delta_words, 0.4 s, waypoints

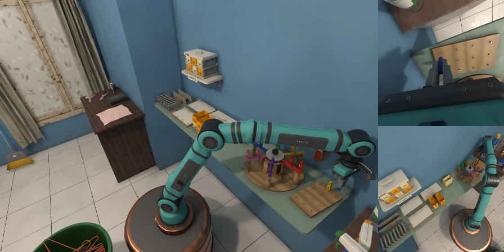R 573 772 613, 0 100 0, -91 0 -41, 9. Base. Camera 1718, -6 55 84, 99 11 0

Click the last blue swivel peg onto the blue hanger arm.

R left 41 up 111 away 24 ccw 1 close 9 B500500500
